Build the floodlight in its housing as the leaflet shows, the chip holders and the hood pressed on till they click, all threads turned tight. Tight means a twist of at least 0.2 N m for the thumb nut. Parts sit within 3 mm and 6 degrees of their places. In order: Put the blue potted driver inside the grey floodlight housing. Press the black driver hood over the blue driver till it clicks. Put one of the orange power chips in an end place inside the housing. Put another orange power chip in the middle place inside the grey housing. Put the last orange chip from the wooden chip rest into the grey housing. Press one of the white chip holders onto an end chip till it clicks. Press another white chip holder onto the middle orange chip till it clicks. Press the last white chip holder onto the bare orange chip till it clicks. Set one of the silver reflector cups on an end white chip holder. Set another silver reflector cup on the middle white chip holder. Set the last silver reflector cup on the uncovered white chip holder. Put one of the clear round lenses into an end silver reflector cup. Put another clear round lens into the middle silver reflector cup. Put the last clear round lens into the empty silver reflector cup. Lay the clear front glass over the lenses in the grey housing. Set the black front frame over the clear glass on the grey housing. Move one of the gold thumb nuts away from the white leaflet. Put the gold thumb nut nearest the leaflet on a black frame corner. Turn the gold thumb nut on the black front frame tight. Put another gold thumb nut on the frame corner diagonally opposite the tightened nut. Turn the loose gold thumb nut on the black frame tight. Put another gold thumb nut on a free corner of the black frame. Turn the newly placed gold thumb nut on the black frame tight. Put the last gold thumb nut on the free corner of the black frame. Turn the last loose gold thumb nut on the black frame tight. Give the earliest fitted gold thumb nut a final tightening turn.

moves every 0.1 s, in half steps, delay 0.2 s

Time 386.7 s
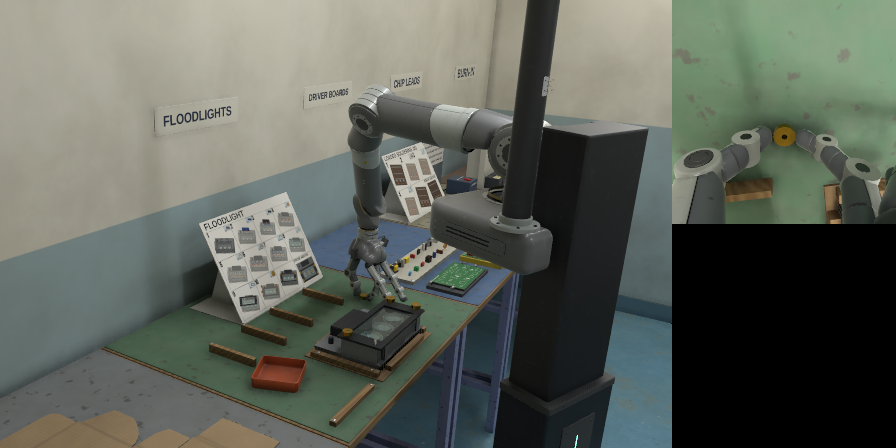C518 R532703713499600500573500432024t500475676i530625657m500522678r470624657e528558650

Rt500504499i500498501m500494498r500500501
Rt500507497i500493506m500487495r500497503
Rt500510495i500493506m500481492r500493506
Ri500492506m500482493r500493506
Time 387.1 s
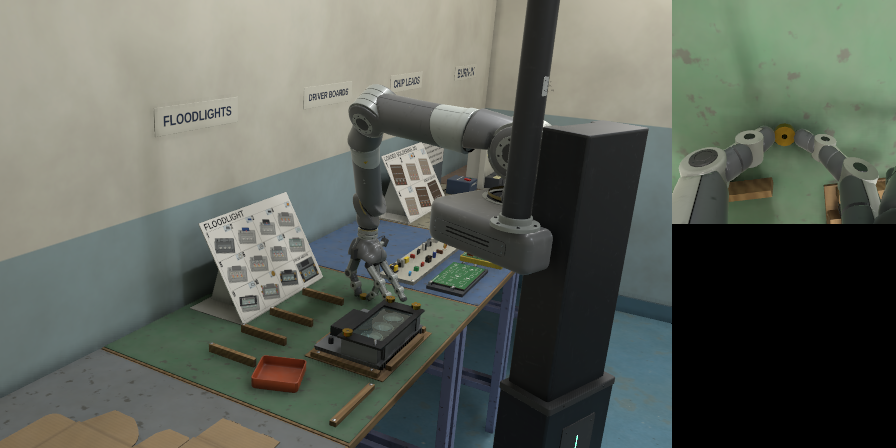C518 R532702713499600500573500432020t500478676i530623658m500521678r470625656e528558650

Rt500512496i500492506m500482494r500492506
Ri500492506r500492506
Ri500492505r500492506
Ri500492505r500492505
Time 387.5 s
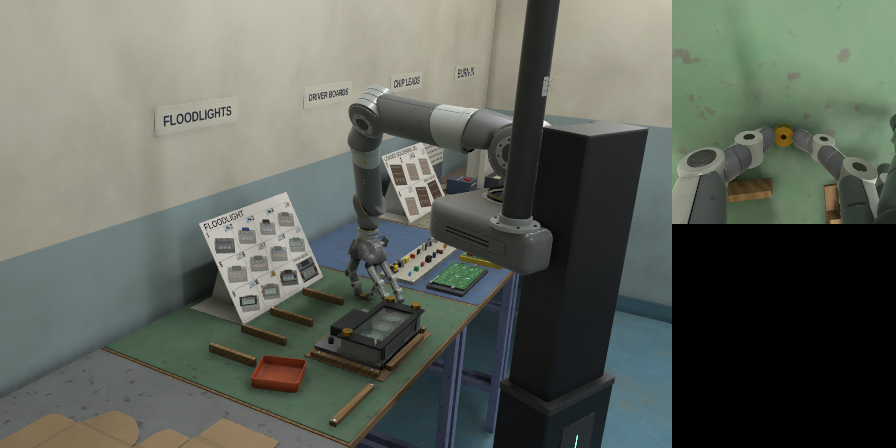C518 R532703713499600500573500432018t500478675i530614665m500519678r470617663e528558650

Ri500492505m500482493r500492505
Ri500492505r500492505
R502500499i500492505r500492505
Ri500492504r500492505
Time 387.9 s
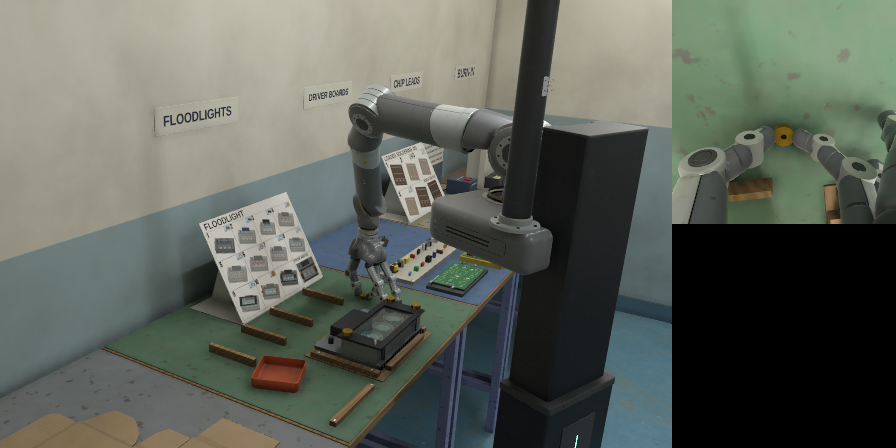C518 R532703713499600500573500432018t500478676i530605671m500519678r470607670e528558650

hold
hold
R500488500i500497501
R501476497
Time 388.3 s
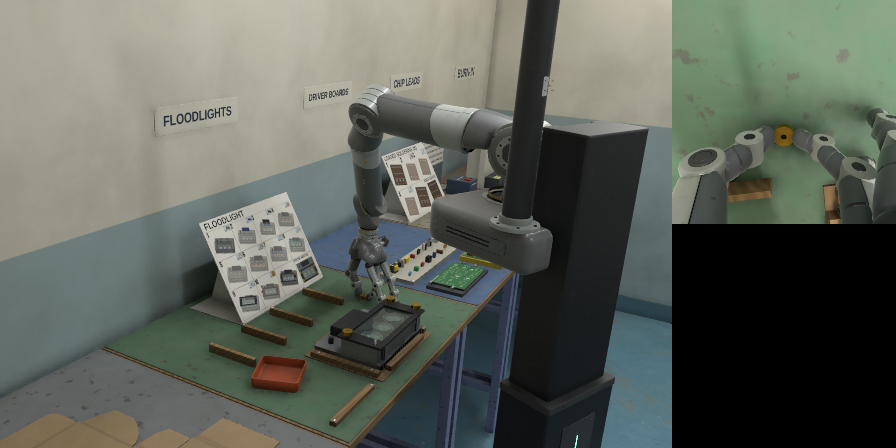C518 R532703713499600500573500432018t500478676i530596676m500519678r470599675e528558650

R501468487500488500500
R500466470500474500500
R500462447500460500500
R502460427500448500500
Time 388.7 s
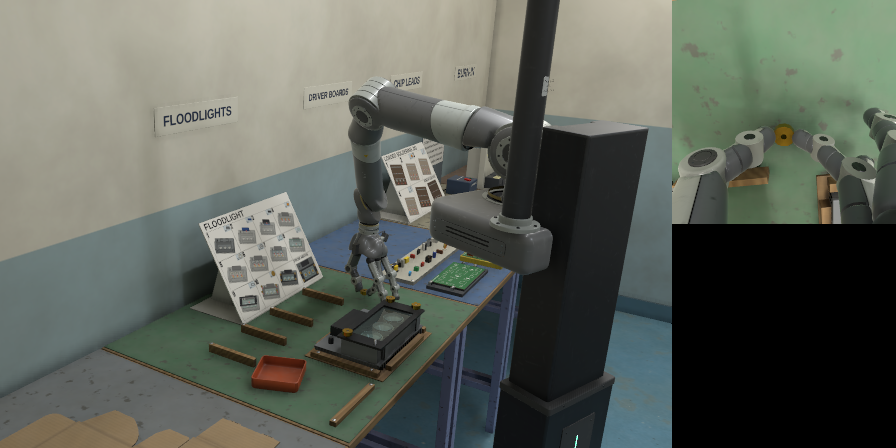C518 R532697711499600500578501437018t500478676i530594676m500519678r470598675e528553649

R502460407499436498500
R503462398499428498500
R501464394500426500500
R501468394500426500500
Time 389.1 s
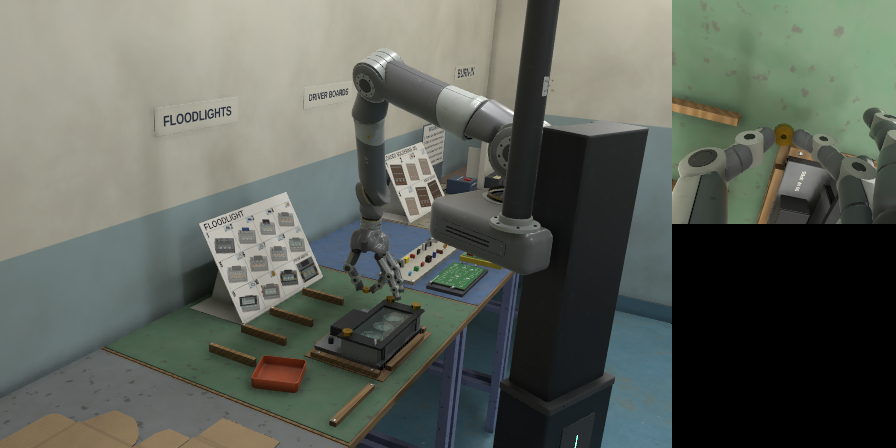C518 R533689693499600500597501475018t500478676i530594676m500519678r470598675e530536645

R503470394499426498500
R503472394497426499500
R502474392497426499500
R503474394499426498500
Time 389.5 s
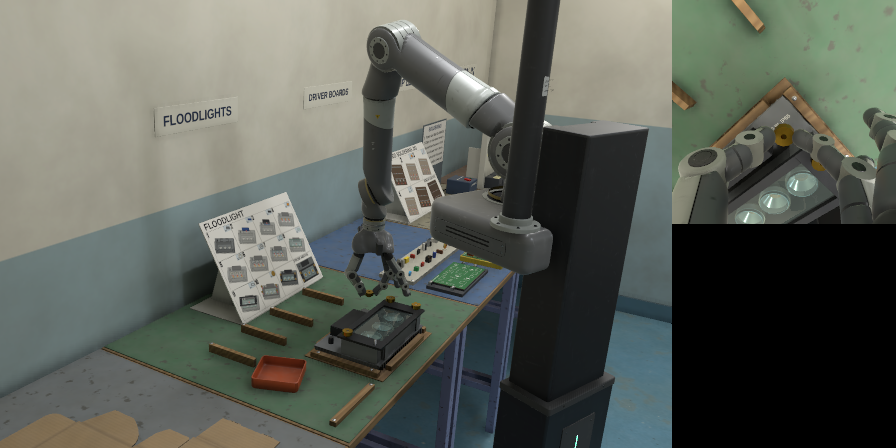C518 R533681670499600501595500532018t500478676i530594676m500519678r470598675e537519642

R502476392499426498500
R501478390497426499500
R502480392498426501500
R502480392498426501500
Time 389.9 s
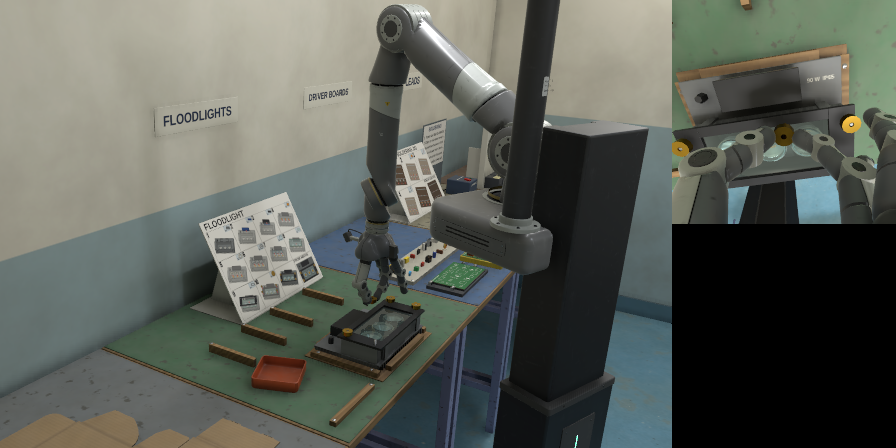C518 R534676646500600501562499579018t500478676i530594676m500519678r470598675e541509638

R504484391499426498500
R502486392499428498500
R501490405498436501500
R502492427498446501500
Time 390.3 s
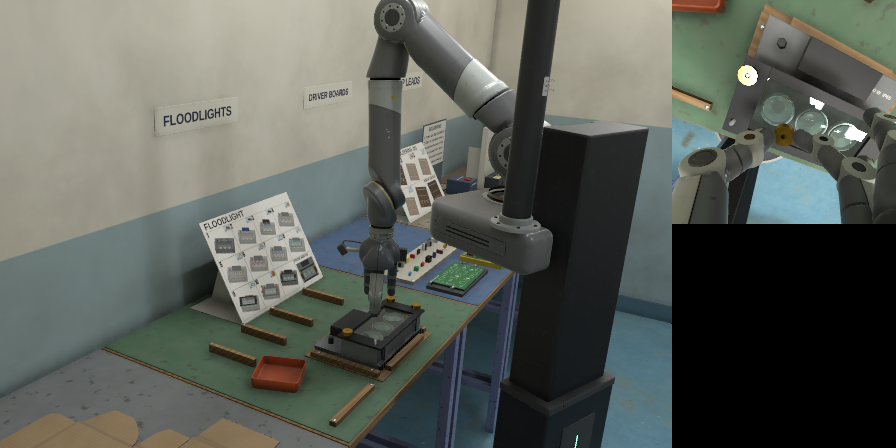C518 R535672622500600501509499600018t500478676i530594676m500519678r470598675e539504629

R502496451499460498500
R501500467499474498500
R501500482498488501500
hold
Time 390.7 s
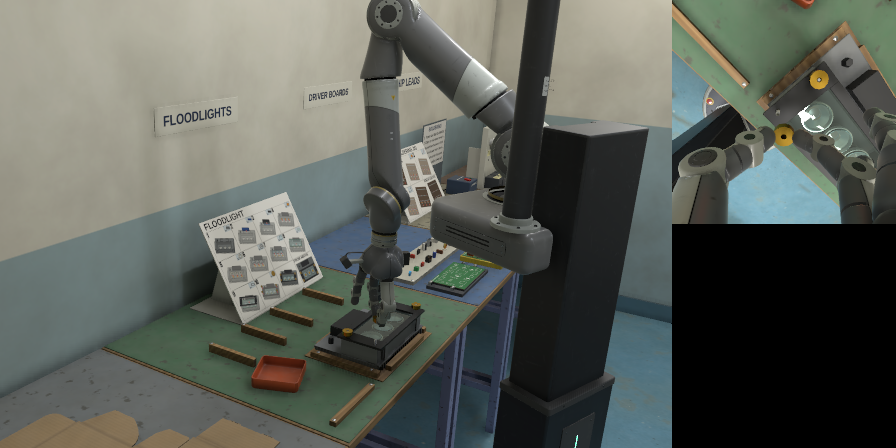C518 R535671607500600501471499596018t500478676i530594676m500519678r470598675e534503617

hold
R498500501
hold
R500500500
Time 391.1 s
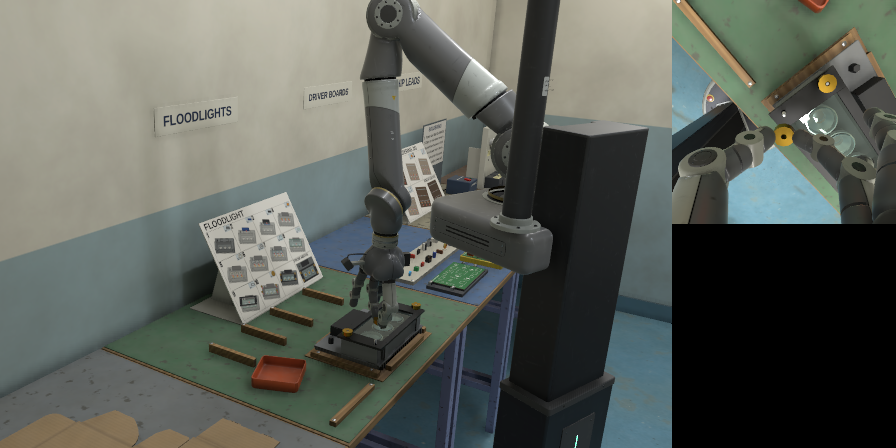C518 R535670606499600500468500595018t500478676i530594676m500519678r470598675e533503616

R498508501501500497500
R493522499
R489532496501498497500
R495534498
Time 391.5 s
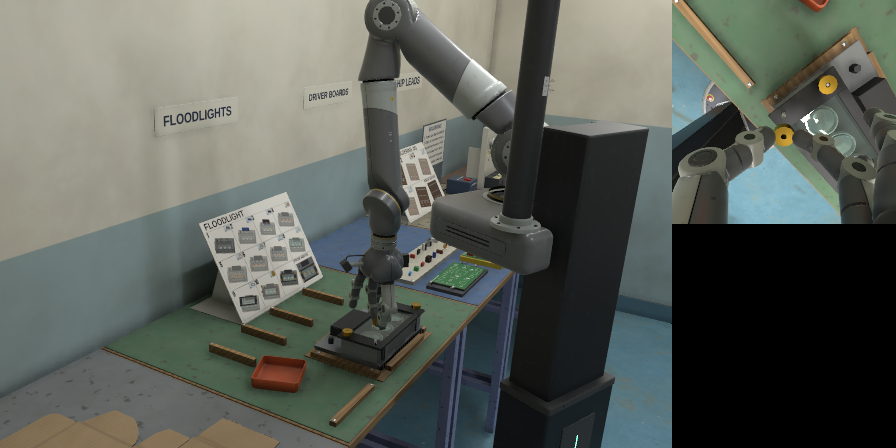C518 R534672606500600500469500595018t500478676i530594676m500519678r470598675e532504615

R500526500
R500518500
R500510500
R500504500
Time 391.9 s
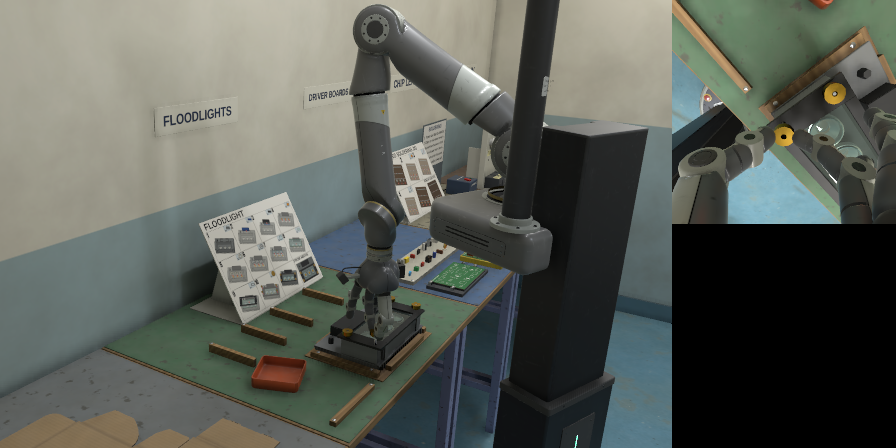C518 R533678606501600500468500595018t500478676i530594676m500519678r470598675e527511616

hold
hold
hold
R500502500
R503506501
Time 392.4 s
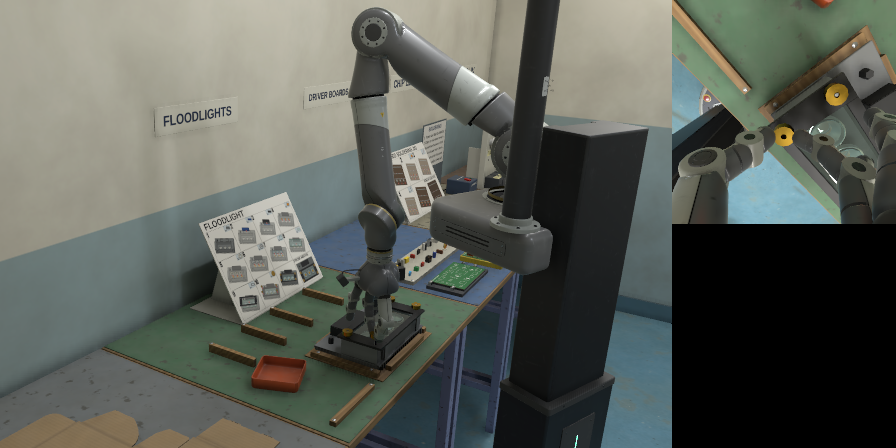C518 R533679606501600500468500595018t500478676i530594676m500519678r470598675e526512617

R503510501
R500510500
hold
hold
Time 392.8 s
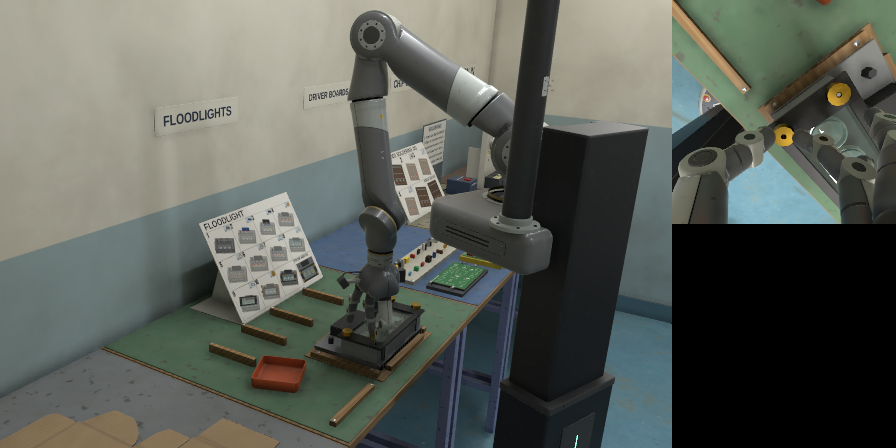C518 R534681606501600500468500595018t500478676i530594676m500519678r470598675e526514618

R500500500
hold
Rt500513495i500501500m500479491r500500499
R500502500t500518493m500473488
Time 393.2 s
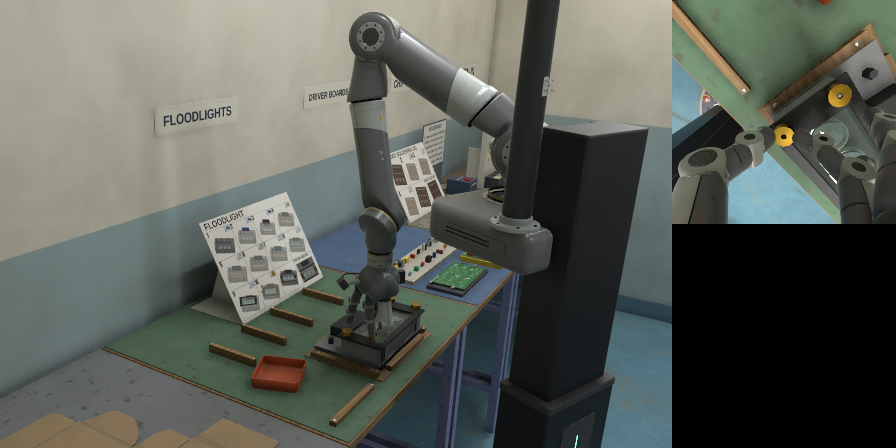C518 R534682606501600500468500595018t500478676i530594676m500519678r470598675e525515618

R500506500t500514495m500479491
Rt500505499i500499500m500493498r500501500
Rt500499500m500501500
Rt500497500m500502500r500500501
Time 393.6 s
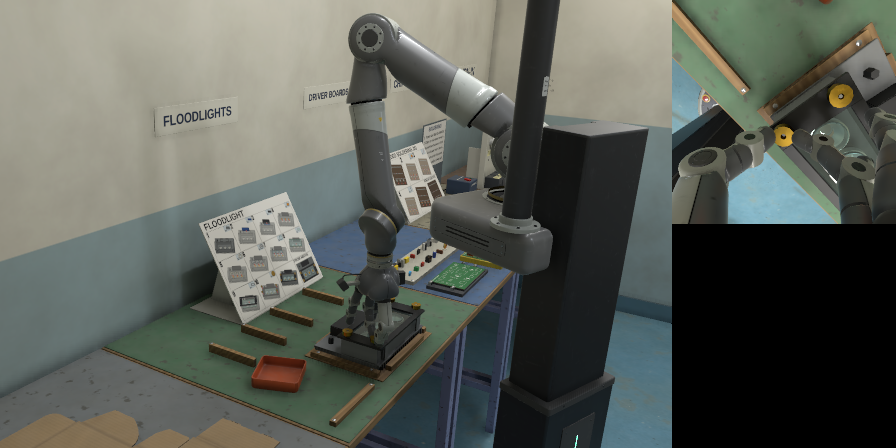C518 R534682606501600500468500595017t500478676i530595676m500519678r470598675e525515619

Rt500496500m500503500
Rt500496500m500503500
hold
Ri500510495m500502500r500508495
Ri500520489r500517489
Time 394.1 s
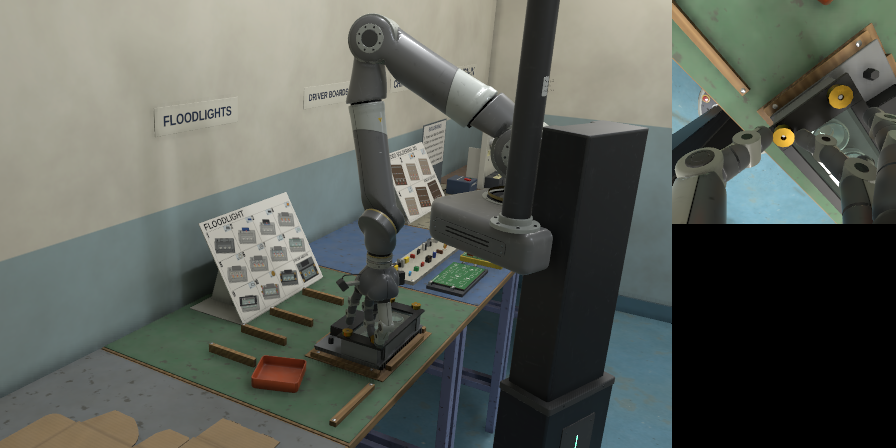C518 R533682606501600500468500595026t500474676i530594676m500523678r470598676e525516619

R501490502i500520489r500519488
R499482503500492500500t500505500i500523484m500495500r500520485
R498488501500450500500
R497496499500406500500t500505500m500494500
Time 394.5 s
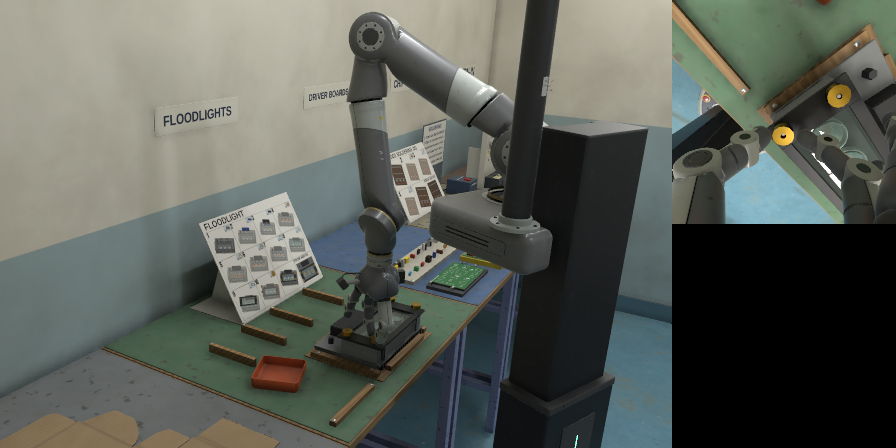C518 R533681606501600500467500594028t500473676i530613667m500525678r470615665e525515618

R499500498500388500500t500503499i500503498m500495498r500503498
R499500498499384498500t500509497i500495504m500487495r500496504
R499500498499384498500t500501500i500499500m500499500r500501500
R499500498499384498500i500501499m500502502
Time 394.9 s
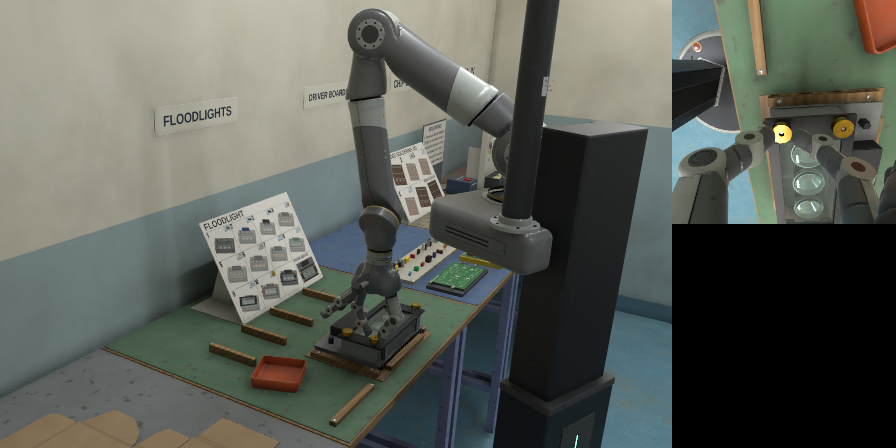C518 R533680606500600501414500551016t500478676i530625657m500518677r470624657e524512612

R501500497500384500500i500503497
R502500499500384500500t500502501i500506495m500498501
R502500499499384498500t500504500m500495500
R501500497499386498500t500505500m500494500
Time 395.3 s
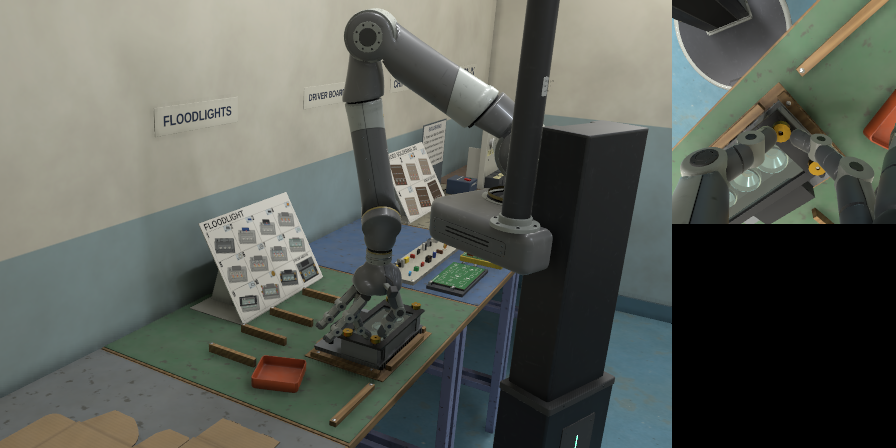C518 R533680605500600500407501464014t500480676i530620662m500517678r470623658e522513603

R502500499500386500500t500505500i500503497m500494500
R502500499500392500500t500505500m500495500
R502500499500434500500t500505500m500494500
Rt500505500m500499499
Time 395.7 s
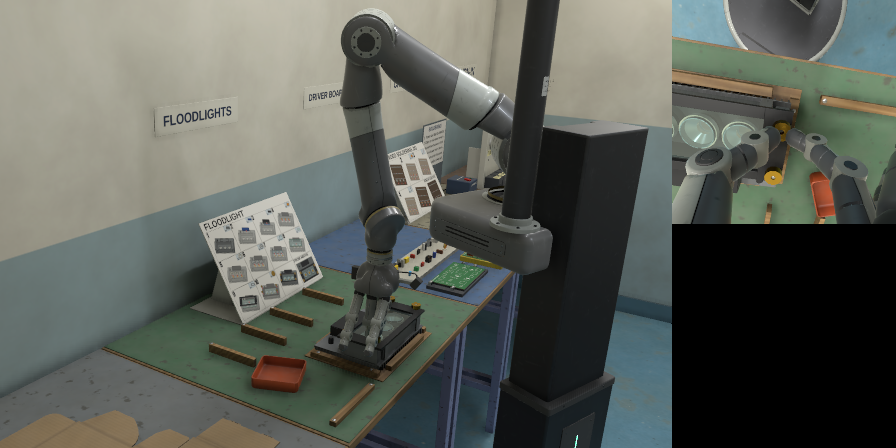C518 R533680605501600500469500405004t500484676i530623658m500511678r470623658e520513593

R501502502500500500500t500504498m500493497r500501499
R500502500500510500500t500511495i500499500m500482491r500498502
R500502500500550500500t500516491i500496503m500471485r500494505
R500502500502592499500t500518490i500493506m500470483r500491507
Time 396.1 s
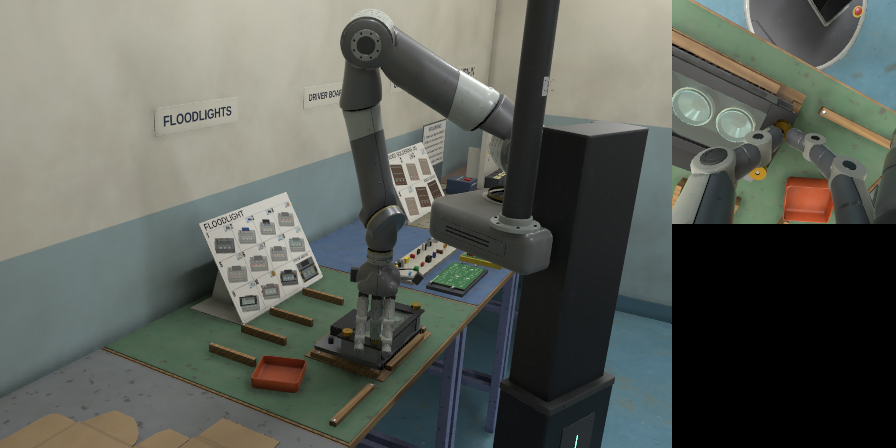C518 R533680605500600500488500401002t500486676i530621660m500511679r470623659e519514588

R499502503500612500500i500494504r500490507
R501502502500614500500t500519491i500496503r500493505
R501502502500614500500i500496503r500497502
R503502501500616500500i500494504
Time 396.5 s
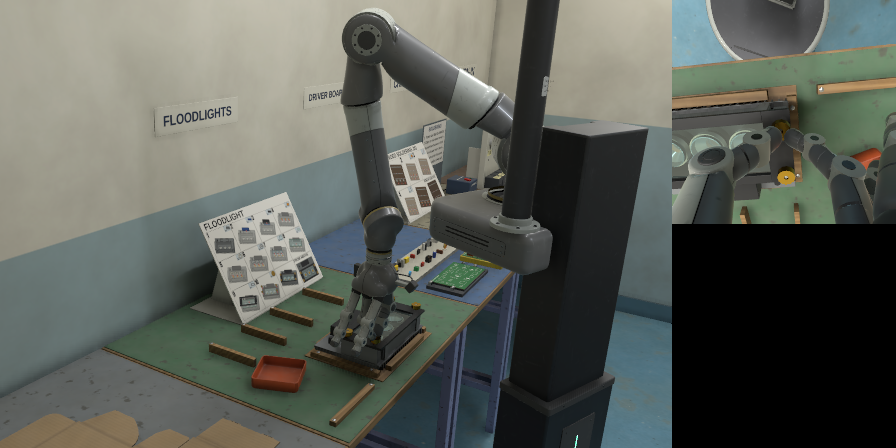C518 R533680605501600500429501429002t500485676i530612668m500510678r470609669e521513596

R502502499500616500500i500497502
R502502499500614500500
R502502499500614500500i500499500
R503502497501614502500
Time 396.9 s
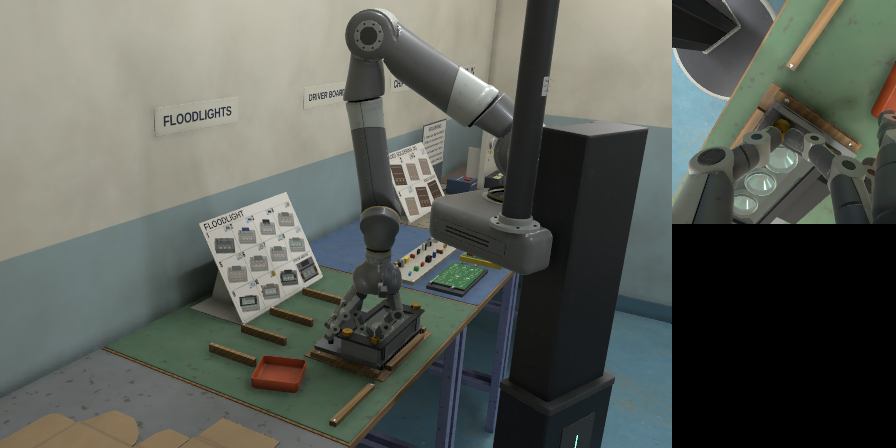C518 R533680606501600500400501508002t500485676i530607671m500510678r470605672e523512606

R503502497501614502500i500498501r500502498
R501502497500614500500i500495503
R500502496500614500500
R500502496500614500500
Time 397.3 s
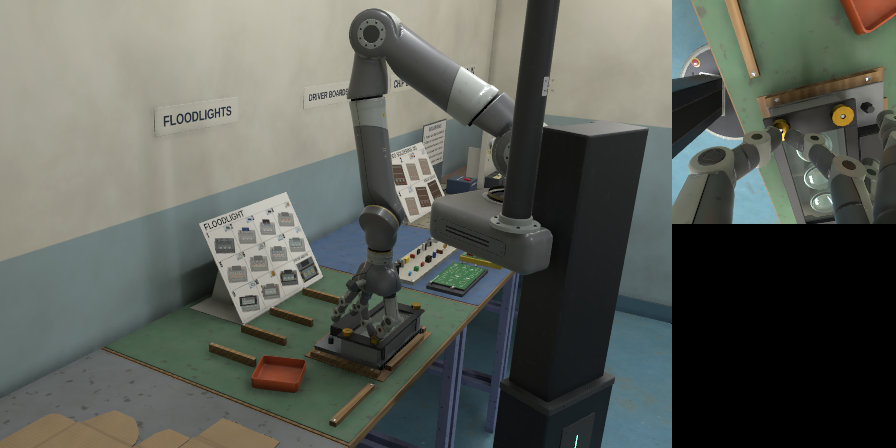C518 R533680607501600501440500580002t500486676i530606671m500511679r470604673e525513614

R498502496499614503500
R498502496499616503500
R498502496501614502500
R497502497500614500500
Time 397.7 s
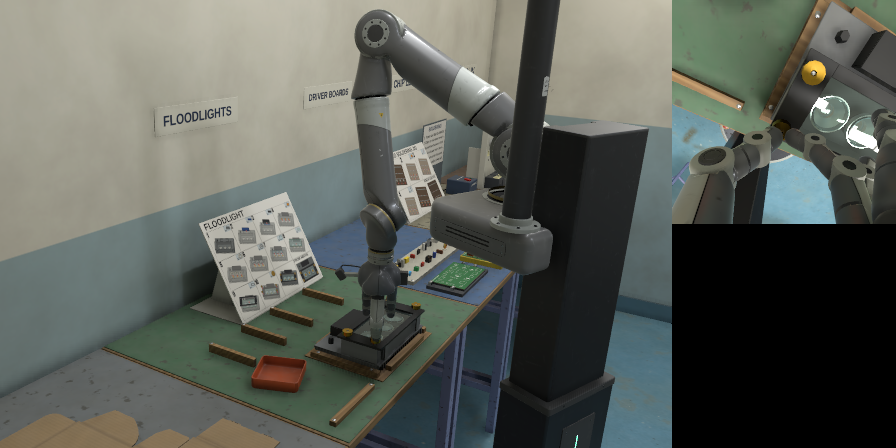C518 R534680606501600501522499598002t500486676i530601674m500511679r470601674e528514624

R497502497500614500500
R497502497501614502500
R497502497501614502500
R497502499499614503500
